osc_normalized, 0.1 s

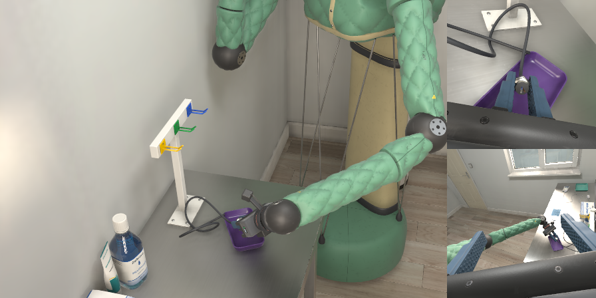R 466 91 705, 36 89 -29, 93 -37 2, 110. L 818 432 49, 15 -80 -58, -98 -18 0, 19. Camera 1456 1536 1179, -40 -72 -57, -85 52 -7

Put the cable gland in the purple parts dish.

[0.000, 0.000, 0.000, 0.000, 0.000, 0.000, -1.00, 0.001, 0.014, -0.037, -0.011, -0.007, -0.012, 0.99]
